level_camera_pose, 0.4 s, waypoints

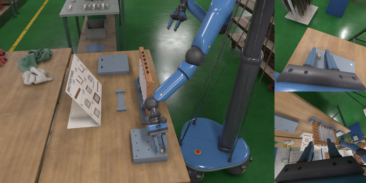R 232 640 1633, -45 68 -58, 79 0 -61, 45. L 101 912 784, 20 71 -68, -96 1 -27, 30. Base. Camera 982, -1 59 81, 100 2 0
R558660658455568442579500439045 L525728446520571432404501473030 B500500500

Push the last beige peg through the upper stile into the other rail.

L525728446520571432404500473000
